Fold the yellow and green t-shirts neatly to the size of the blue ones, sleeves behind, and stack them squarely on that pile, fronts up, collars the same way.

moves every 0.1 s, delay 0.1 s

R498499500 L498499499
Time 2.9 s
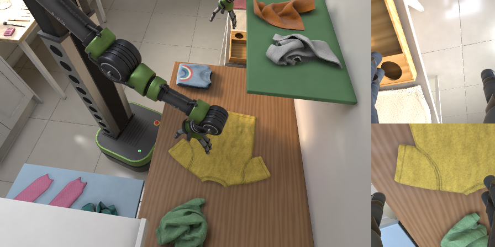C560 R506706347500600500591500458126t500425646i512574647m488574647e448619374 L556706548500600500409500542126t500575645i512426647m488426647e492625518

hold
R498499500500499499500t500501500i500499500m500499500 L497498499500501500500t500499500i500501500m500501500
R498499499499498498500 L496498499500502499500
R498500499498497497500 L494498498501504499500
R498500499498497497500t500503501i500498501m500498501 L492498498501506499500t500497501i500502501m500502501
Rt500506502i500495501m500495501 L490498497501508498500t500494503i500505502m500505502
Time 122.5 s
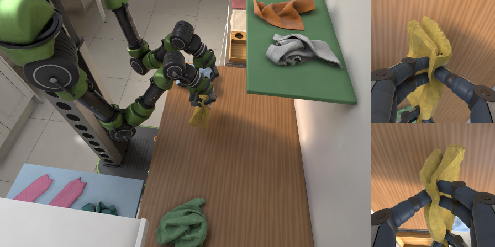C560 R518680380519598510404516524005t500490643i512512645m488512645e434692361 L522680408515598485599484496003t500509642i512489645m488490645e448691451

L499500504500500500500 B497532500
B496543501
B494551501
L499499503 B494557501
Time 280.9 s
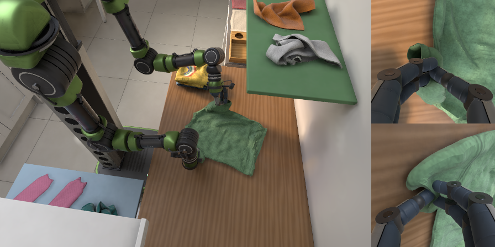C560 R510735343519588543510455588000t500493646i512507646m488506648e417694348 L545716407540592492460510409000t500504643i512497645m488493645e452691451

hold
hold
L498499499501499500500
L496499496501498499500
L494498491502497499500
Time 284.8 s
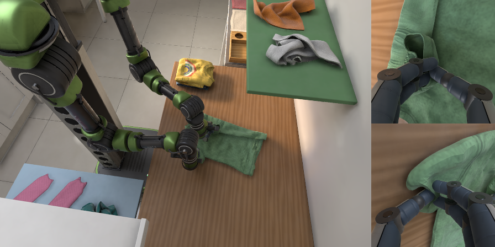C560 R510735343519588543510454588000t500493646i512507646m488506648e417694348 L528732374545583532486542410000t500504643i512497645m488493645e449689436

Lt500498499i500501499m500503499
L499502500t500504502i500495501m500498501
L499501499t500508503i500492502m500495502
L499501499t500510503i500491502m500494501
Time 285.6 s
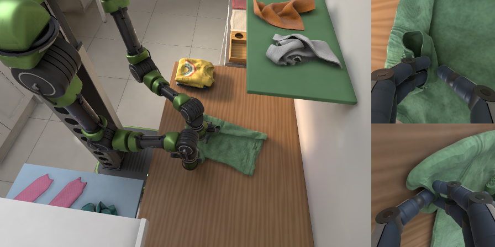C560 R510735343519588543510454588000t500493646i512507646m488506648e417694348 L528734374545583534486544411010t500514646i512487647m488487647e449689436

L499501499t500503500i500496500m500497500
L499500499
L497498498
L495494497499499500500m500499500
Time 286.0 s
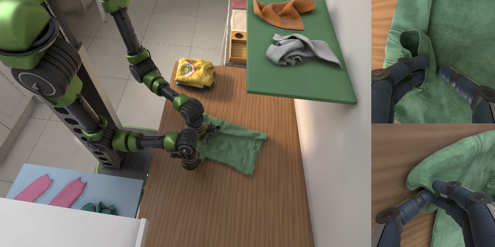C560 R510735343519588543510454588000t500493646i512507646m488506648e417694348 L528734373545583534486544411017t500517646i512483647m488484647e449689435

L493489495498499500500
L491485494496499500500
L491482495495500501500
L493480497494501501500t500502500i500499500m500499500
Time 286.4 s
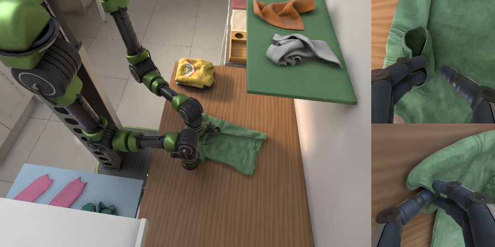C560 R510735343519588543510454588000t500493646i512507646m488506648e417694348 L526732372544584533487542410018t500518646i512483647m488483647e449689435

L496480501494501501500
L499480503493501501500t500503500i500498500m500498500
L502481507492501501500m500498500
L504482509491502502500t500502500i500498500m500497500
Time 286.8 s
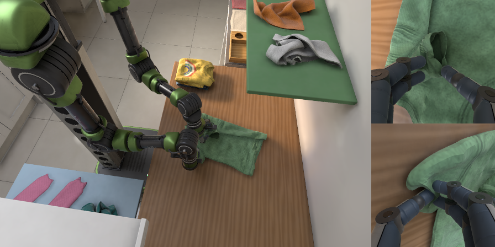C560 R510735343519588544510454588000t500493646i512507646m488506648e417694348 L525726371544586527485536408021t500520646i512482647m488482647e448690437

L506483512491502502500i500498500
L507484514491502501500
L507486514492501501500
L506490511494501501500
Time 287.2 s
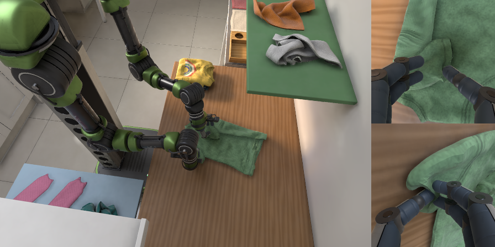C560 R510735343519588544510454588000t500493646i512507646m488506648e417694348 L526720374542589517483526405025t500522646i512480647m488479647e447690440

L504494508
hold
L500498502
hold
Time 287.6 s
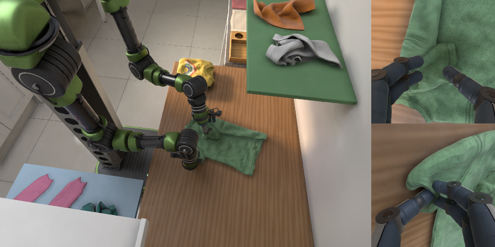C560 R510735343519588543510454588000t500493646i512507646m488506648e417694348 L528718377541590512482521404026t500522646i512479647m488479647e447691442

hold
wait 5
L500499503499500500500
R500498501499500500500 L501498507498499500500
R500497501498500500500 L503495514496498500500
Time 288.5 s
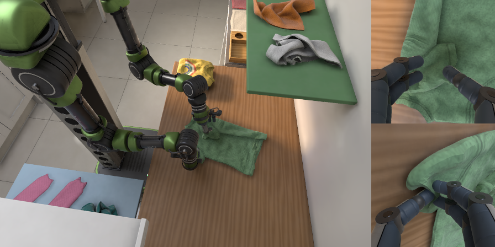C560 R510735343519588543510454588000t500493646i512507646m488506648e417694348 L528718377541590512482521404026t500522646i512479647m488479647e447691442

R500496502496500500500 L506493521494497501500t500501500i500499500m500499500
R500494502495500500500 L508490530491496501500
R500493503494501499500 L510489536489495501500
R501491504493501499500 L510488541489495501500
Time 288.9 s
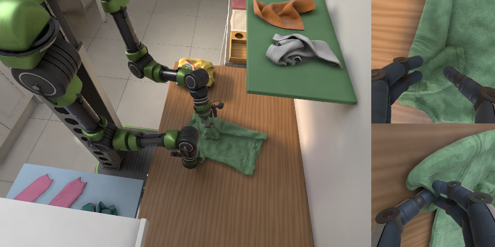C560 R510734343519590540511458590000t500493646i512507646m488506648e418694348 L530716383540591506485514402027t500522646i512479647m488478647e446692445

R501489505492501498500 L511488543489495502500
R502487507491501498500 L511489544489496502500
R502486508491501498500 L511490543490496502500t500501500i500499500m500499500
R503485510491501497500 L510491544491497501500
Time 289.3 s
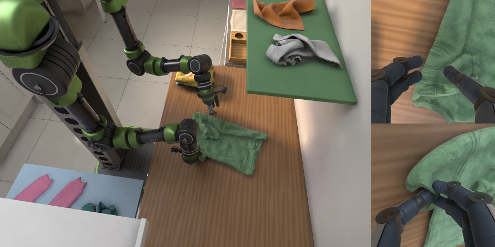C560 R511731345521592531511466593000t500493646i512507646m488506648e417694349 L534712397538592497490501401027t500523646i512478647m488478647e443693451

R505483511491501496500 L510491544491497501500i500499500
R505484513491502496500 L510492544492498501500
R506484514491502496500 L510493544492498502500t500501500i500499500m500499500
R507486516491501496500 L510494544493499502500
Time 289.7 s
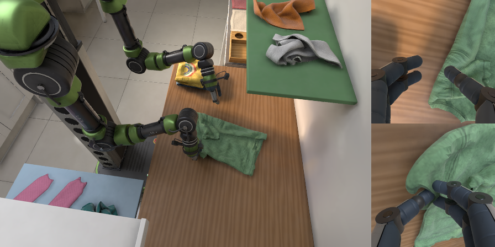C560 R513726348525594522512475596000t500493646i512507646m488506648e418694349 L538710410537592489493491401029t500524646i512477647m488477647e442693455

R508486517492501495500 L509494545493499502500
R509488519492501495500 L509494545493499501500
R510489521492501494500 L508494545494499501500t500501500i500499500m500499500
R510492521492501495500 L508495545494500501500
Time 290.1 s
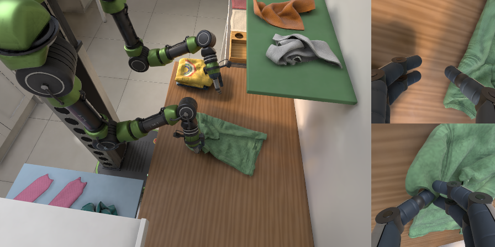C560 R516722353530595512512484598000t500493646i512507646m488506648e420694350 L541708425535592481494482402031t500524646i512477647m488477647e443693457

R510494521492501495500 L507496543495500501500
R510496521491500496500 L507497539495500501500
R510498521491500496500 L505498533
R510500520491500497500 L504498525498500501500
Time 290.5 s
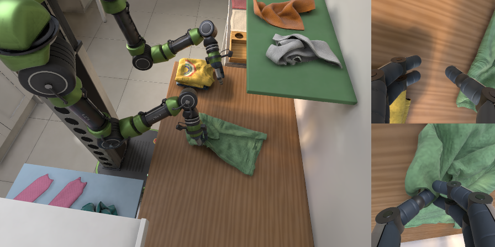C560 R519720360535594503512493599000t500493646i512507646m488506648e423693352 L544707438534591475494476403032t500525646i512476647m488476647e446693460

R510501520491500497500 L502498517499500500500
R509503520490500497500 L501498509499500500500
R509504519490500497500
R509504519491500498500
